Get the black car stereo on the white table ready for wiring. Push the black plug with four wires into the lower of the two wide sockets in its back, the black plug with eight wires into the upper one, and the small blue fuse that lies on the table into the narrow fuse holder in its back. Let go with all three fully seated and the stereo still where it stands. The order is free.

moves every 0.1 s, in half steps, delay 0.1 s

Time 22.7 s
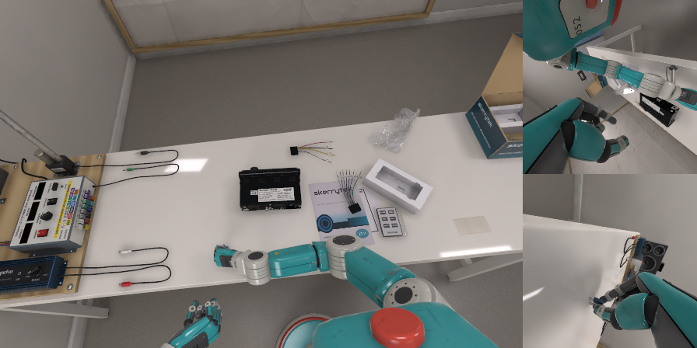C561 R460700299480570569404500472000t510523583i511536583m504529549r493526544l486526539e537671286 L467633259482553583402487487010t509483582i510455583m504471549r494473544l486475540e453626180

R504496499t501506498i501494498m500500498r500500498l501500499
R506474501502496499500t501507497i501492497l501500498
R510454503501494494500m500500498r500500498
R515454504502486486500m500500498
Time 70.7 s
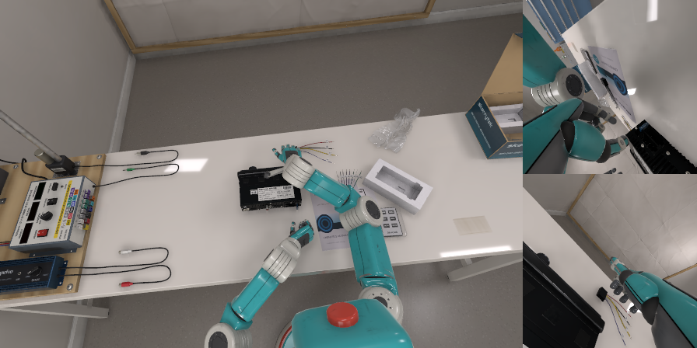C561 R505682356489598516498483599000t542563553i515553569m503555573r491552570l479545560e551677312 L512691313484552584401490488010t509483582i510455583m504471549r494473544l486475540e470683242

R502514496e484534502 L502514496e508538507
Re487516499 Le507520502
hold
hold
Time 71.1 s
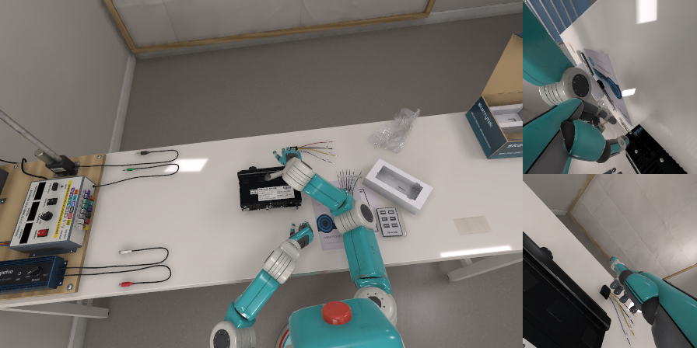C561 R505684356489598516498483599000t542563553i515553569m503555573r491552570l479545560e549684312 L512693313484552584401489488010t509483582i510455583m504471549r494473544l486475540e471691243

hold
R499516496 L499514513499502498500t500495500i500504500e504496505
R499530496 L501526529499504498500t500494500i500505500e508486511
R502532496 L500528534499504498500t500494500i500506500e512484513
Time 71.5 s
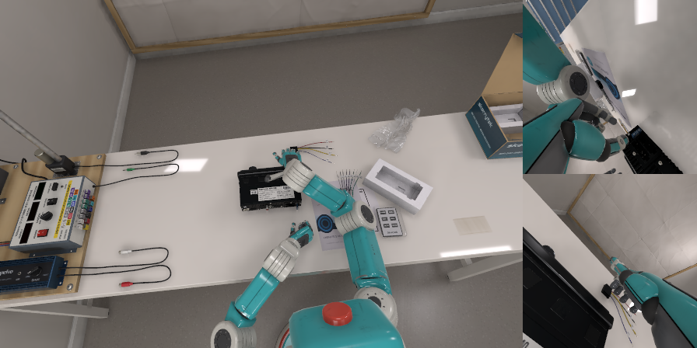C561 R505687356489598516498483599000t542563553i515553569m503555573r491552570l479545560e549684312 L512695315485553584401490489007t510481582i510457583m504471549r494473544l486475540e471691244

R502526496 L500524530500504500500t501494500i501506500e515486514
R501520494 L500518520500504500500t501494500i501506500e514490512
R499514496 L499512513t500494500i501506499e512492509
R501508494 L501506504t500495498i501506498m500500499r500500499
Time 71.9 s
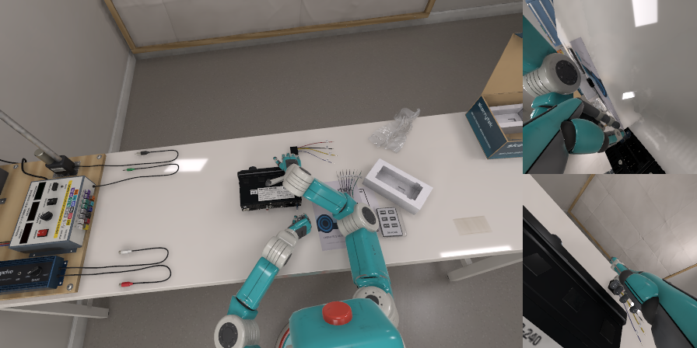C561 R505692356489598516498483599000t542563553i515553569m503555573r491552570l479545560e551688311 L512700322488553584401490492000t510473583i511465583m504471549r494473544l486475540e474687246

R501504494 Lt500493498i501507498m500500498r500500498l501500499
Ll501500498
Lt501494498m500500498r500500498
Lt501493498i501507497m500500498r500500498
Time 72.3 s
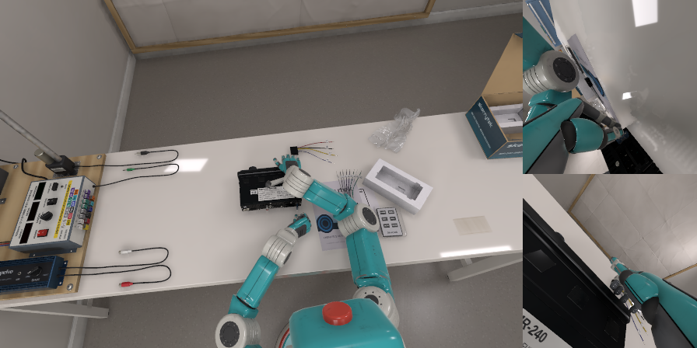C561 R505693355489598516498483599000t542563553i515553569m503555573r491552570l479545560e551688311 L512701322488553584401490492000t510472582i511466583m504471547r494473542l486475538e475687247

Lm500500498l500499499
hold
R501500494m501500501 Lt501493498i501506498
R501500492 Ll500500499
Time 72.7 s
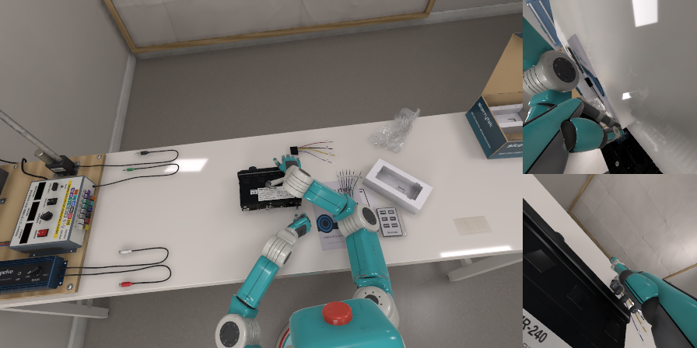C561 R505693355489598516498483599000t542563553i515553569m503555573r491552570l479545560e551688311 L512701322488553584401490492000t509472583i511466583m504471545r494473541l486474537e475687247

R503502490m500500501 Lt501494498
R503502490
R503502490m500499500r501500500
R504502492501502502500
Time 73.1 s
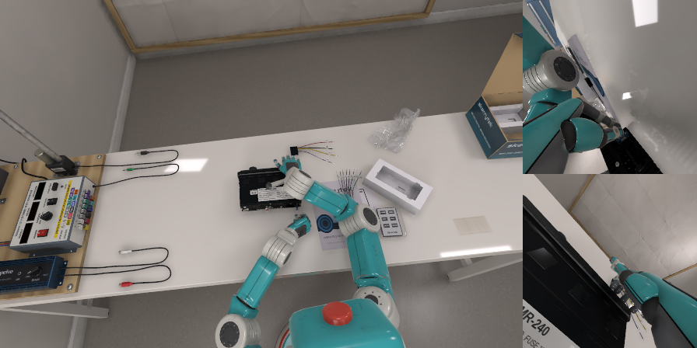C561 R505693354489598517498483599000t542563553i515553569m503557573r491552569l479545560e552688311 L512701322488553584401490492000t509472583i511466583m504471545r494473540l486474536e474687247

R504502492m500498500 Li502506498
R504500492500500500500
R504500492r500499501 Lt501495498
R504502492m499497501
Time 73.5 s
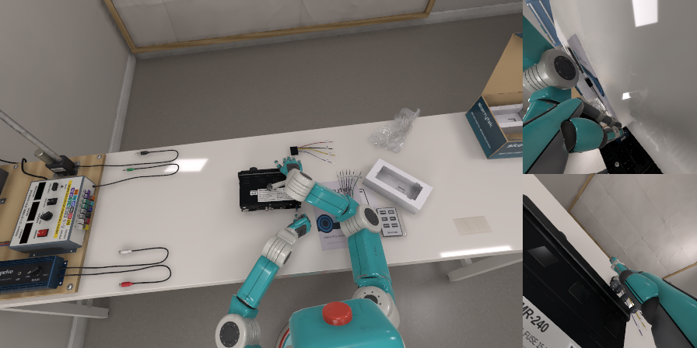C561 R506693353489598517498483598000t542563553i515553569m504557573r492552569l479545560e553689311 L512701322488553584401490492000t510471582i513466583m504471545r494473540l486474536e475687247

R504502492
Rr499500501 Li499505498
hold
Li500505498
Rm500497500
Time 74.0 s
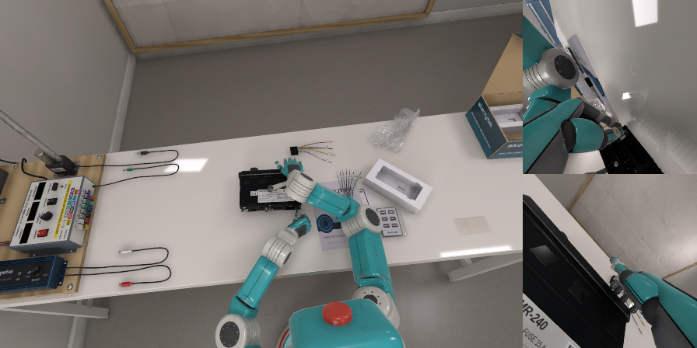C561 R506693353489598517498482598000t542563553i515553569m503556574r491551569l479545560e554689311 L512701322488553584401490492000t510472582i512466583m504471545r494473540l486474536e475687247

L500498497
Rr500501502 L500498500
L501500502e504492505
L500500503e504488505
Rr499501502 L498500501t500495498e504490505
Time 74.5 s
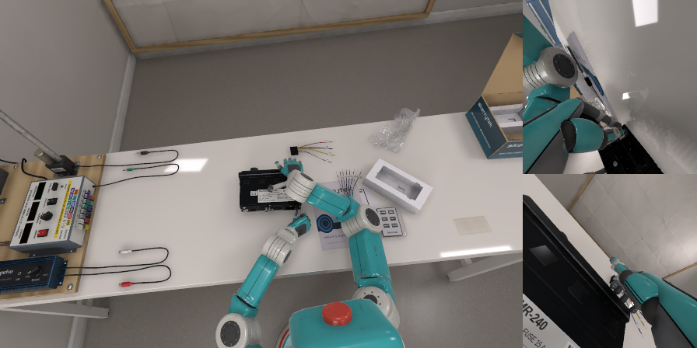C561 R506693353489598517498482598000t542563553i515553569m503556574r491551570l479545560e554689311 L512701323488553584401490492000t510472582i512466583m504471545r494473540l486474536e475686247

R501502494m500497499 L500500500e502492503
Li500504498e501494502
L500498500
Rm500497500r500502501 Lt501496498e504490505
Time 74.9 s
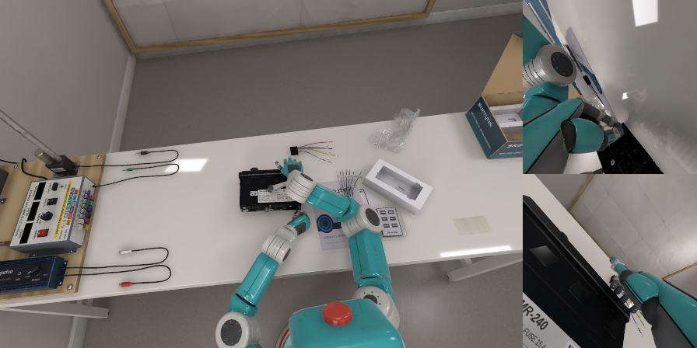C561 R506693352489598517498482598000t542563553i515553569m503556573r491551570l479545560e554689311 L512701324488553584401490492000t509472582i512466583m504471545r494473540l486474536e475684247

L502498499
Rm500496500 L500498500500500500500
Lt500495498i500505498e504496502
R501502494 L502500499
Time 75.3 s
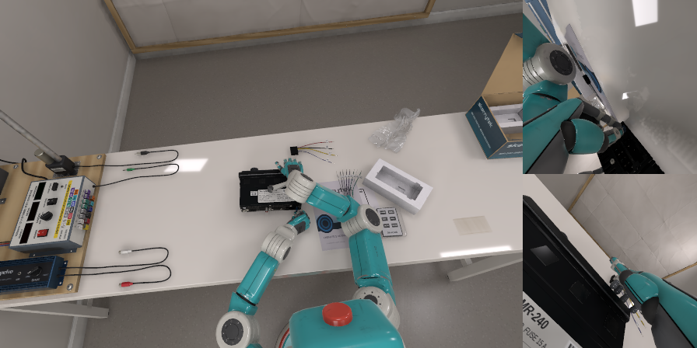C561 R506693352489598517498482598000t542563553i515553569m503556573r491552570l479545560e554689311 L512701325488553584401490492000t510472581i512466583m504471545r494473540l486474536e475683248

Li500506498
L502498499t500494499
Rr500500501
Rm499494499
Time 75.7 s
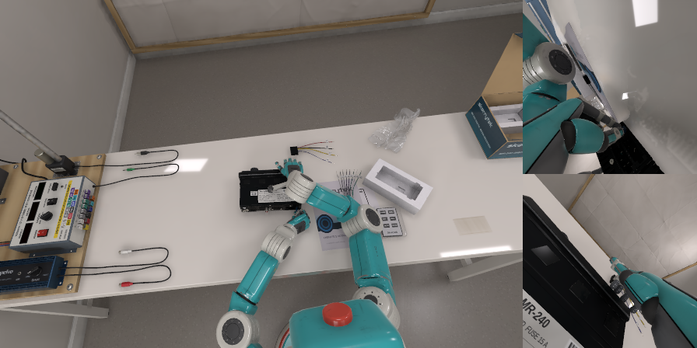C561 R506693352489598517498482598000t542563553i515553569m503557574r491553570l479545560e554689311 L512701325488554584401490492000t510472582i511466583m504471545r494473540l486474536e476682248

Lt500493498i501506498
L503498498i501507498e502492503
L504498499e505488506
Rm500493499 Le504494502
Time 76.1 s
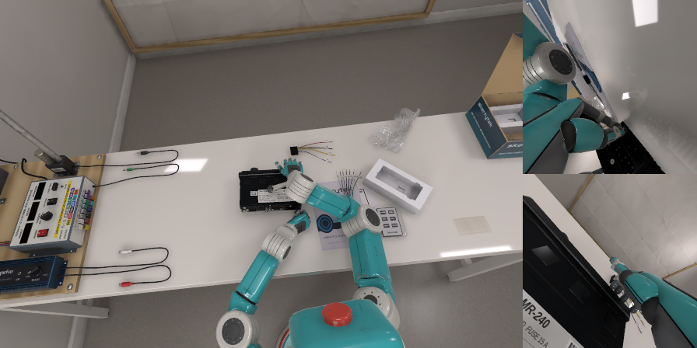C561 R506693352489598517498482598000t542563553i515553569m503557573r491553570l479545560e554689311 L512701325488553584401490492000t510472582i511466583m504471545r494473540l486474536e476681248

Rr500499500 L503498500
L502498503
R501504494
Rm500492498
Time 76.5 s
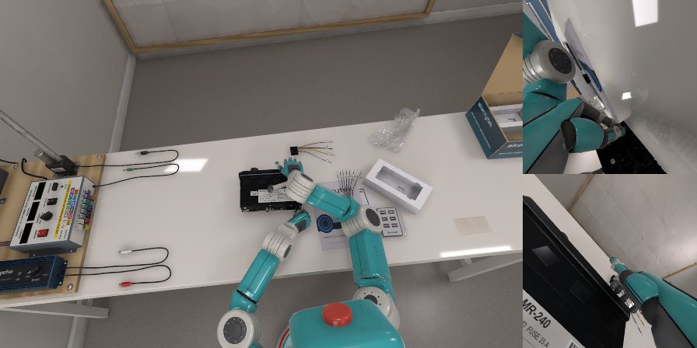C561 R506693352489598517498482598000t542563553i515553569m503558574r491553570l479545560e554689311 L512701326488553584401490492000t512473583i511466583m504471545r494473540l486474536e476680249

Rm500491498
Rr501498500
Rm500490498
Rr500497500
L503498500
Rm500489498
Ri500500499 L504498499
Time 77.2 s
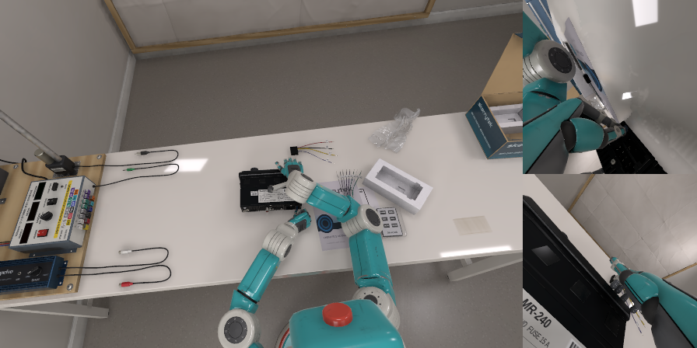C561 R506693352489598517498482598000t542563553i515553569m503558573r491553570l479545560e554689311 L513700326488554584401490492000t512473583i511466583m504471545r494473540l486474536e477680249

Rr500497500
Rm500488498
Rm500488497
Ri500500501r500497500 L502498499
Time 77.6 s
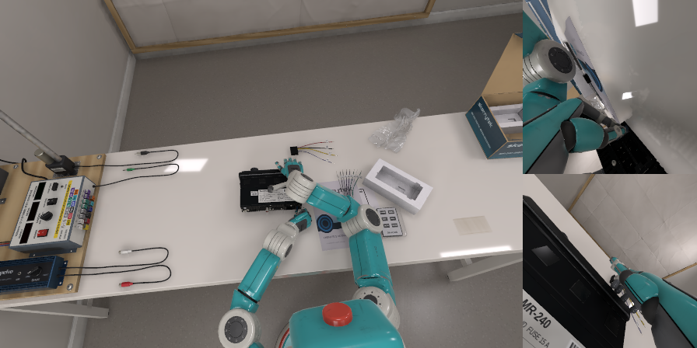C561 R506693352489598517498482598000t542563553i515553569m503557573r491552570l479545560e554689311 L513700326488554584401490492000t513473583i511467583m504471545r494473540l486474536e477680249

hold
Rm500487497
R501502492r500497500 L503498500
L501498502
L501498502
R500502490m500486496r500496500 L502498503
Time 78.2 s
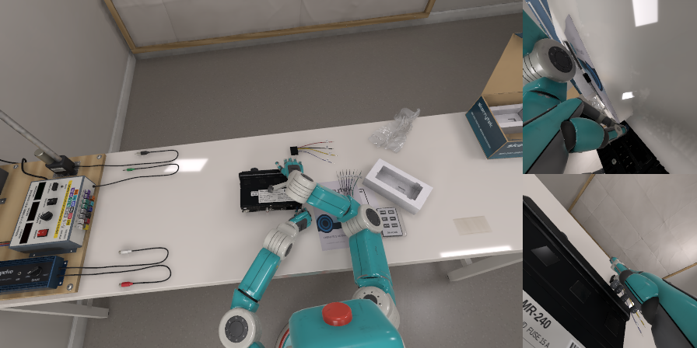C561 R506693352489598517498482598000t542563553i515553570m503558573r491552570l479545560e554689311 L513700326488554584401490492000t514473583i511466583m504471545r494473540l486474536e477679249

L502498503
Rm500485496 L502498503t495493498
hold
Rm500484495 Lt493493498
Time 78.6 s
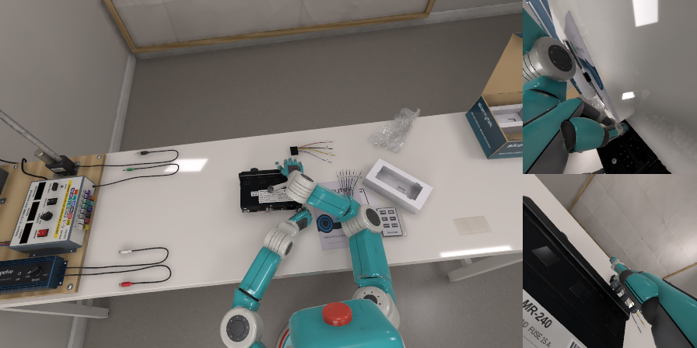C561 R506693352489598517498482598000t542563553i515553570m503558574r491553570l479545560e554689311 L513700327488554583401490492000t517472583i511467583m504471545r494473540l486474536e478679249

Ri500499499r501495499
Rm500483494
Rr500495498 L502500499
R500504493 L501500494
Rm500483494 L500500493
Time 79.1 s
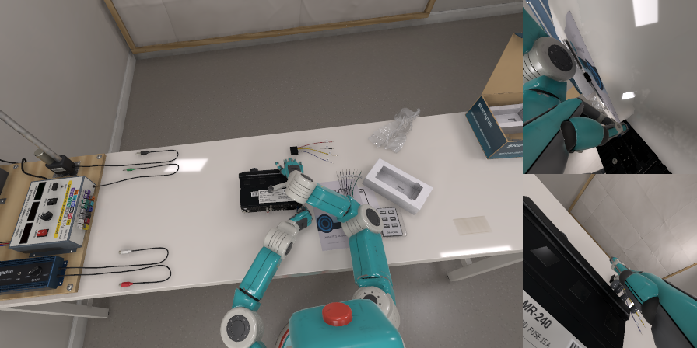C561 R506693352489598517498482598000t542563553i515553569m503558574r492552570l479545560e554689311 L513700327488554583401490492000t517472583i511467583m504471545r494473540l486474536e478679249

R500502493m500483494 L500500490
Ri500500501 L500500490
L497500490
R501502494m500487495 L496500491
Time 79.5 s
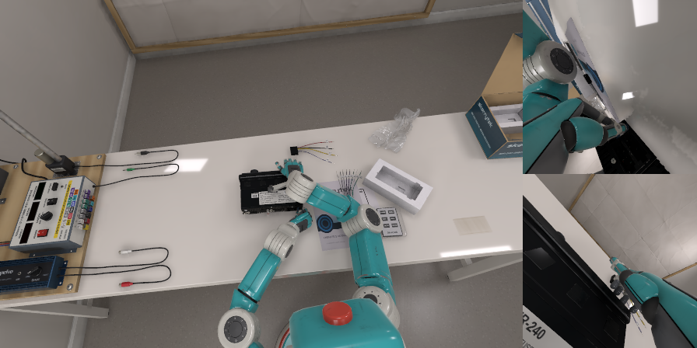C561 R506693352489598517498483598000t542563553i515553569m503554572r491549569l479545560e554689311 L513700325488554584401490492000t516471583i511466583m504471545r494473540l486474536e476679249

Rm500488496r500500501 L494498492
Rm500490496r500503501
Rm500491497r500504502
Rm500492498r500505502
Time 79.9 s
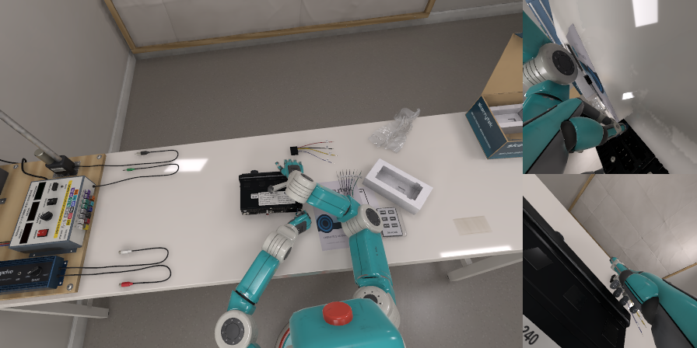C561 R506693352489598517498483598000t542563553i515553570m503551572r491548568l479545560e554689311 L512700324488553584401490492000t515470582i511465583m504471545r494473540l486474536e475679248

Rm500493498
Rm500494498r500504502
Rm500495499
L500500500
Rm499496499r500499500 L500498503
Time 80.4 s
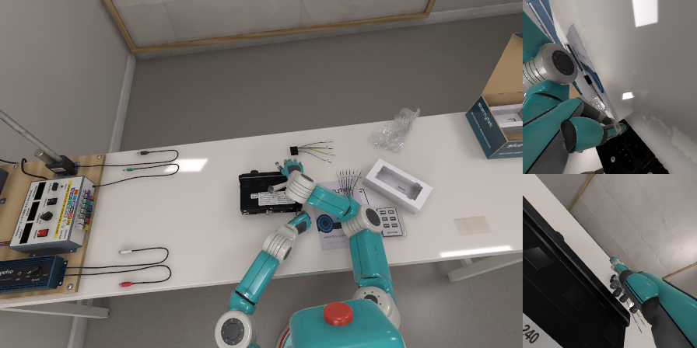C561 R506693352489598517498483598000t542563553i515553570m504551572r491553571l479545560e554689311 L512700324488553584401490492000t515470582i511465583m504471545r494473540l486474536e475679248

Rm499497500r500499499 L501498504
Rr500499499 L502498506
Rm500496500r500498499 L504498505t495496498
L502498503
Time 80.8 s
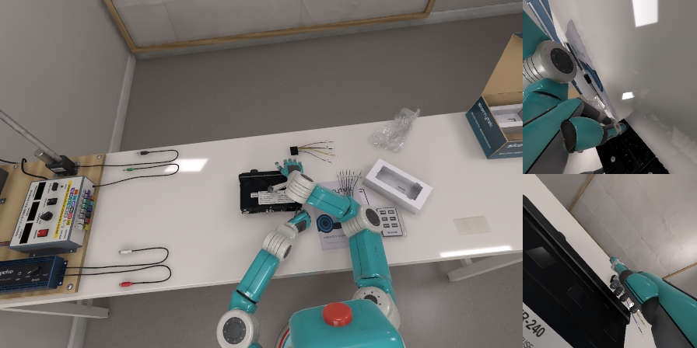C561 R506693352489598517498483598000t542563553i515553570m503555573r491554570l479545560e554689311 L513700326488554584401490492000t515470583i511466583m504471545r494473540l486474536e477679249

Rm500495500r500496499
hold
Rr500495499
Rr500494498
Rm500495500 Lt496497499i501505498
Rr500493498 Lt499499500i500501500
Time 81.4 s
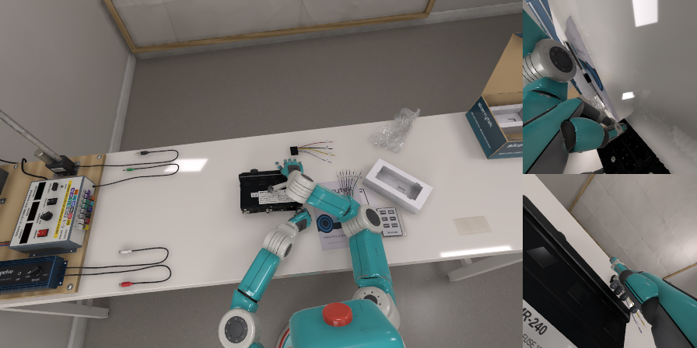C561 R506693352489598517498483598000t542563553i515553570m503555573r491555570l479545560e554689311 L513700326488554584401490492000t516471582i511466583m504471545r494473540l486474536e477679249

Lt500502500i500498501
Rr500492498 Lt499504500i499496501
Rm500496501r500492497 Lt497509500i499492500m500500501
Rr500491497 L500500497t494513500i499490498m500500502r500500501l500500501
Lt491515500m500500503l500501502
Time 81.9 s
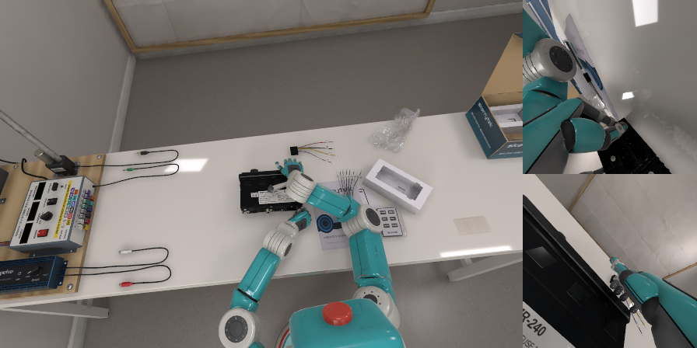C561 R506693352489598517498483598000t542563553i515553570m503555573r492554570l479545560e554689311 L513700326488554584401490492000t518472581i510463584m504471545r494473540l486474536e477679249

Rm499497501 Lt492510500i499491497r500500502
Rr500491497 Lt497501500i499491499l500500501
Lt498496500i499496501r500500502l500499501
Rm500499501 Lt499493500i500501502m500500499r499500500l500499500
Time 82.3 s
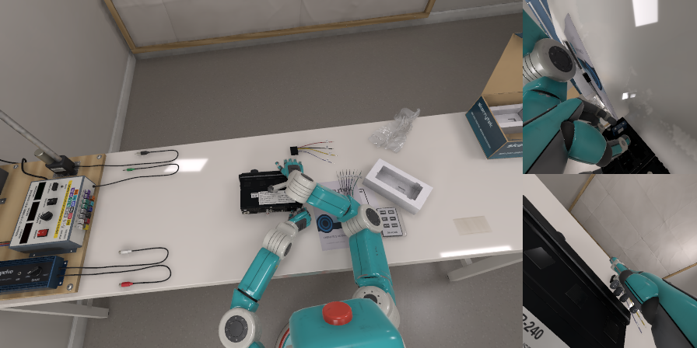C561 R506693352489598517498483598000t542563553i515553570m503553573r491553570l479545560e554689311 L513700326488554584401490492010t512484581i511457580m504471548r494473542l486475538e477680249

Rm500500501 Li500502502m500500498r500500498l500499499
L501498494i500502501r500500498
Rm501500500r500491497 L501500492m500500498l500500499
Rm501500500 L499500488t499498499i500502500r500499499l500500499
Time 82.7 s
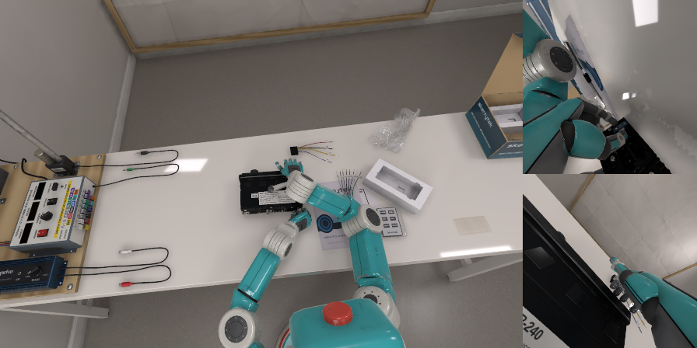C561 R506693352489598517498483598000t542563553i515553570m503554574r491552570l479545560e554689311 L513700326488553584401490492003t512478581i511459581m504471547r494473541l486473538e477679249

Rm500501499 L495500484500500500500
Rm500502499 L497498482
Rr500496499 Lt499505501i499496502m500500504r500501503l500501503
Rr500498500 Lt499506502
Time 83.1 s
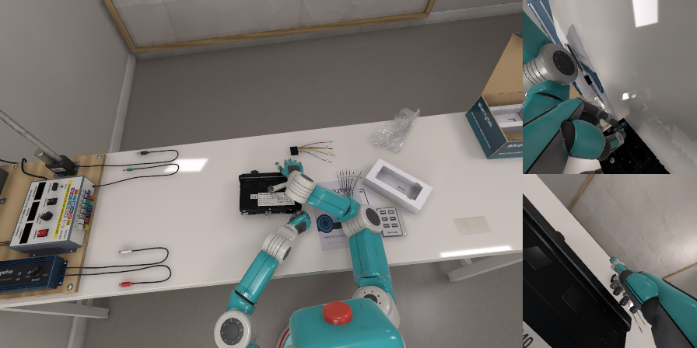C561 R506694352489598517498483599000t542563553i515553570m503555573r491547568l479545560e554689311 L512700324488554584401490492001t511477581i511461581m504471545r494473540l486473537e474679248

Rr500500501 L501500494t499506502i498494502m500500502
Rr500501501 Li498494501m500500501
R501498494r500502501 L501500494t499501500i498494501
R500496493 L500498490t500499499
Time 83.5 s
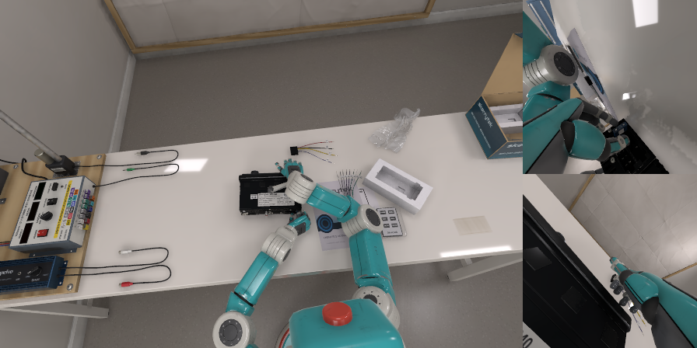C561 R506693352489598517498483599000t542563553i515553570m503556573r491547569l479545560e554689311 L512700323488554584401490492008t510483583i510458583m504471549r494474543l486474540e474679247

R500496490r501502501 L499498486i500499500
R502496486r501503501 L500500480i500502499
R502498486 L500500480t500499500e488492491
R502500489r500501500 L500498483i500501500e491492494
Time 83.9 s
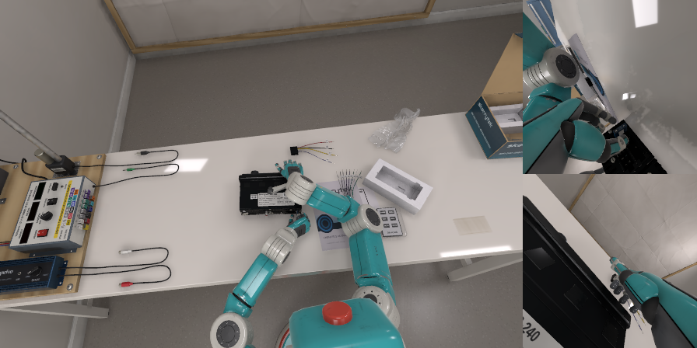C561 R506693350489598517498483599000t542563553i515553570m503556573r492551570l479545560e554689311 L512701321488554584401490492008t510482582i510456583m504471549r494474543l486474540e471678246

R501502492 L501498484
hold
hold
hold
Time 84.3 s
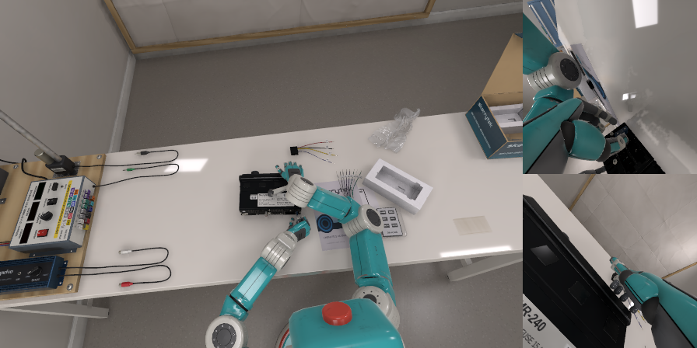C561 R506693349489598517498483598000t542563553i515553570m503556573r492553570l479545560e555689311 L512700320488554584401490492008t510481582i510456583m504471549r494474543l486474540e470677245

Rr499498500 Lt500495500i501506500
R501500494
Lt500495500i501507500
Rr500497500 Lt500495500i501507499
Lt500495500
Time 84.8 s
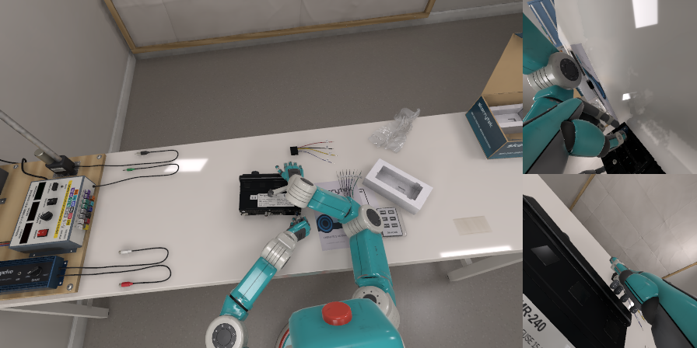C561 R506693349489598517498483598000t542563553i515553570m503556573r491553569l479545560e555689311 L512700320488554584401490492000t510477582i511462583m504471549r494474543l486474540e470677245

Lt500495500
Lt500495498i500505498m500500499l501500499
Rr500498501 Lt501494498i501507498m500500498r500500499l501500498
L499500498r500500498
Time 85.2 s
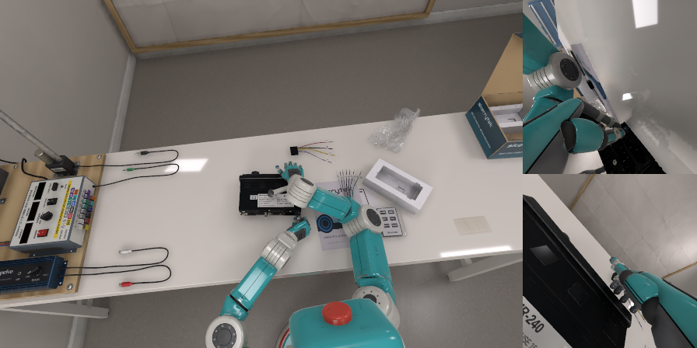C561 R506693349489598517498483598000t542563553i515553570m503556573r491552569l479545560e555689311 L512700320488554584401490492000t510473583i511466583m504471549r494474543l486474540e470677245

L498500501t501495498m500500498
L498498501t501493498i501507498m500500498r500500498l500500499
R501500494 L500498500t501493498m500500498
Rr501499501 L500498500r500499499
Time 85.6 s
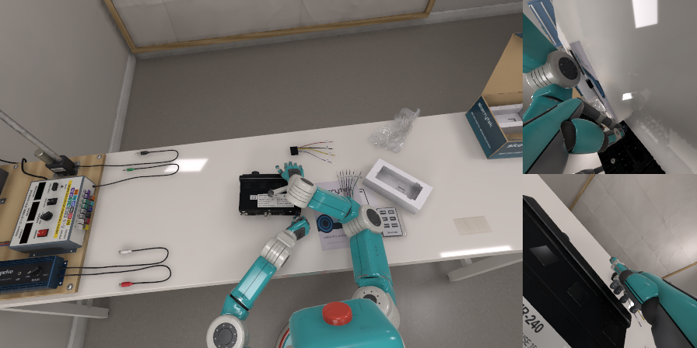C561 R506693349489598517498483598000t542563553i515553570m503556573r491551570l479545560e555689311 L511700321488554584401490492000t510473582i511467583m504471546r494474541l486474538e471678246

L501498502l500499499
hold
R499500496r500496500 L501498502
hold
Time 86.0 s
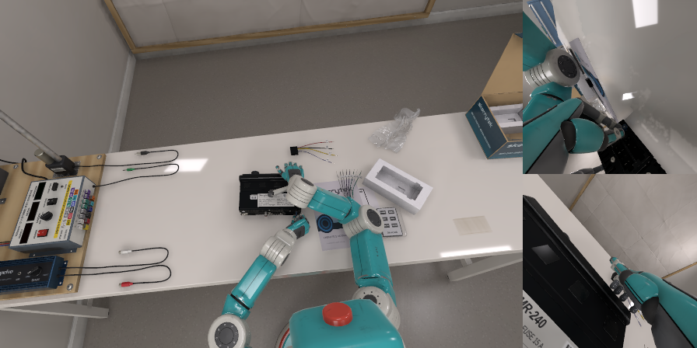C561 R506693349489598517498483598000t542563553i515553570m503556573r492554570l479545560e555689311 L511700321488554584401491492000t510473583i511468582m504471545r494473540l486474536e471678246

R501500494r500495499 L500498500
Rm500499500r500494499
R501502494r500493498
Rm500498500
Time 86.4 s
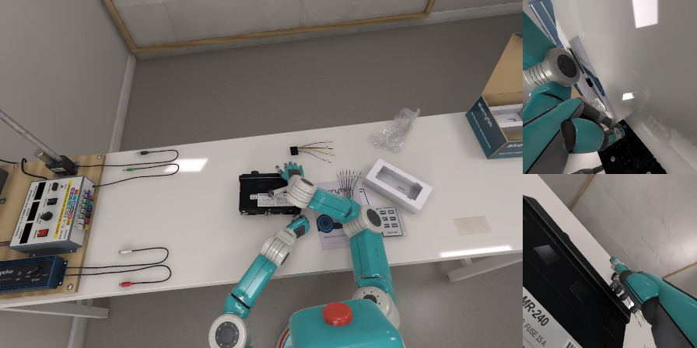C561 R506693349489598517498483598000t542563553i515553570m503557573r492555571l479545560e555689311 L511700322488554584401491492000t510474583i511468582m504471545r494473540l486473536e472678246

Rr500492498
Rr499491498
L502498499
R501500492m500497500r500490497 L503498500
hold
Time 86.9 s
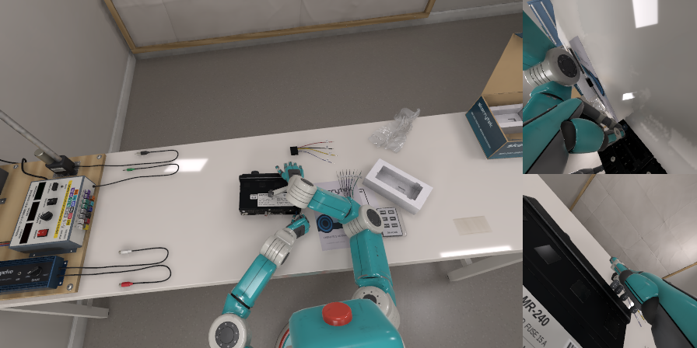C561 R506693349489598517498483598000t542563553i515553570m503557573r491555570l479545560e555689311 L511700322488554584401491492000t510474583i511468582m504471545r494473540l486473536e472678246

R501502492r500489497 L501498502
Rr500488496 L502498503
Rm500496500r500487496
R501502492i500500499m500495500r500486495
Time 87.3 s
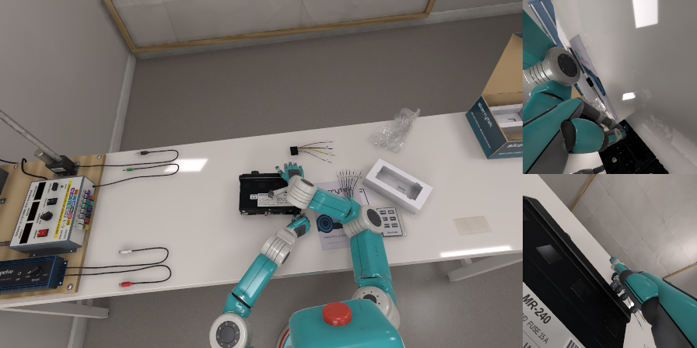C561 R506693348489598517498483598000t542563553i515553570m503557573r491556571l479545560e555689311 L512700322488554584401491492000t510475583i512469582m504471545r494473540l486473536e472678247

hold
Rr501485494
Rm500494500r501484494
hold
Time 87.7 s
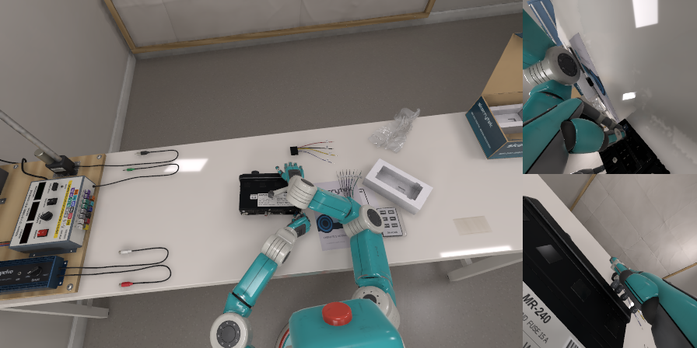C561 R506693348489598517498483598000t542563553i515553569m503557573r491556571l479545560e555689311 L512700322488554584401491492000t510475583i512469582m504471545r494473540l486473536e473678247

Rm500494500r501483493 L500500500
R500502490m500494500 L500500503
Rm500494500r501483492
R499502488m500493500 L500500503
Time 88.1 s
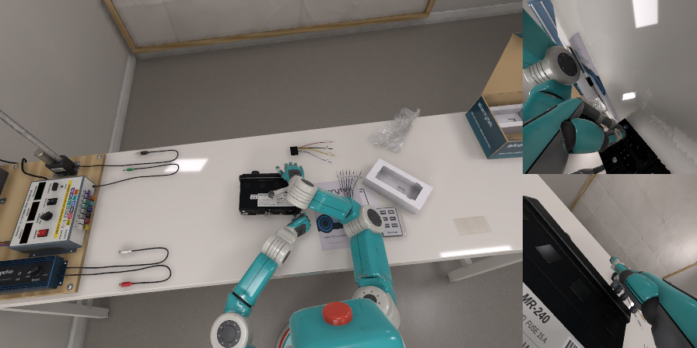C561 R506693348489598517498482598000t542563553i515553569m503557573r491556571l479545560e555689311 L512700322488554583401491492000t510475583i512470582m504471545r494473540l486473536e473678247

Rr500482491 L501500504
R499502488r500481491
Rm499492499r501481491
Rm500492499r501480491
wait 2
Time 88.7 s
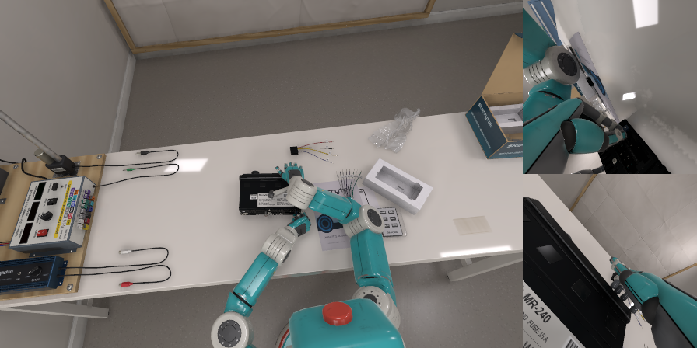C561 R506693348489598517497482598000t542563553i515553569m503557573r490556571l479545560e555689311 L512700323488554583401491492000t511476583i512470581m504471545r494473540l486473536e473678247

R500502493m501491499 L499500506
R500502497500500500500 L502500509501498502500
R500502500 L501500512501496502500
R501502502 L501500512
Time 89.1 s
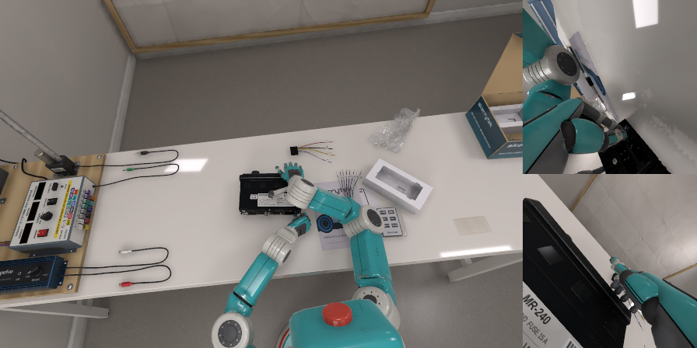C561 R506693349489598517497482598000t542563553i515553569m503556573r489555571l479545560e555689311 L512700323488554583401490492000t511477583i512471581m504471545r494473540l486473536e474678247

R500502500498500501500r503482490 L500500510502498499500
R499502498 L500500510502498499500
R499502498500500500500r502483491 L501500512
R499502498r501483491 L500500510501496502500
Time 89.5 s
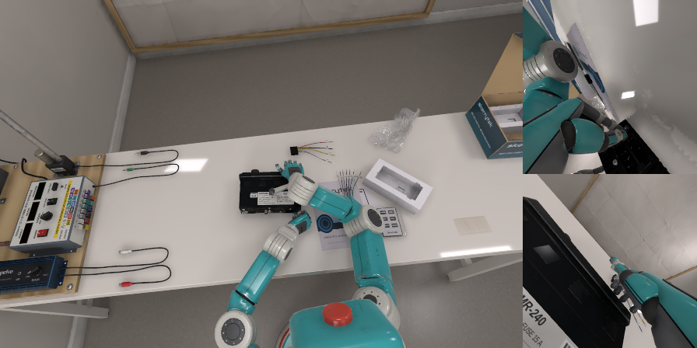C561 R506693351488598517496483598000t542563553i515553569m504555573r492553570l479545560e555689311 L513700325487554583401491490000t511477583i512471581m504471545r494473540l486473536e476678248

R500502497499500498500m499494499 L499498506
L498500501
R501500494m499495500 L498500497
R499498496 L497500492
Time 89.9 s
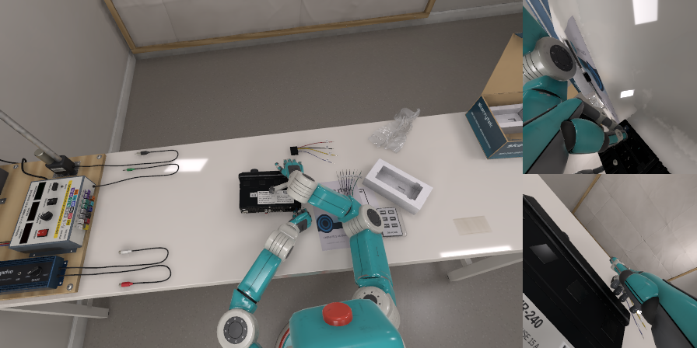C561 R506693352489598516495483598000t542563553i515553569m504554572r492552570l479545560e555689311 L513700325485554583401490489000t511477583i512471581m504471545r494473540l486473536e476677249

Rm499497501 L497500490
R500498493m500500501 L498500487
Rm500502501r500489494
Rm500504500
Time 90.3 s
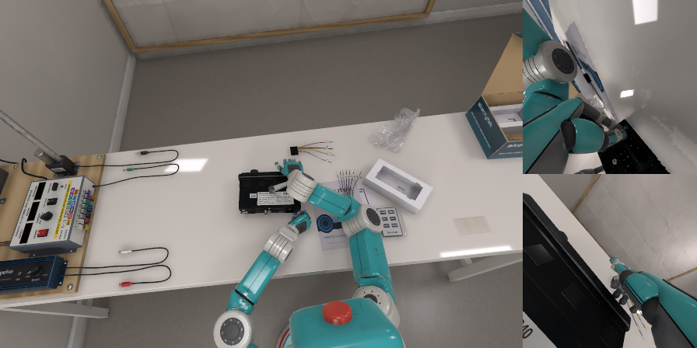C561 R506693352489598516495483598000t542563553i515553569m503550573r492546567l479545560e554689311 L512700324485554583401490489000t510476583i512470582m504471545r494473540l486473536e474677248

Rm500504500r500493496
Rm500503500r499494497
Rr499495498
Rr499496499 L502500499
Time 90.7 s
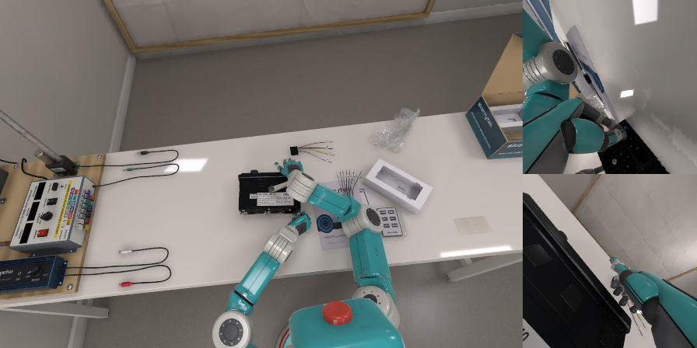C561 R506693352489598516495483598000t542563553i515553569m503554573r492546567l479545560e554689311 L512700323485554583401490489000t510476583i512470582m504471545r494473540l486473536e474677247

Rr500496499 L501498502
Rr500497499 L502498503
L504498505
Rr501496498 L502498503
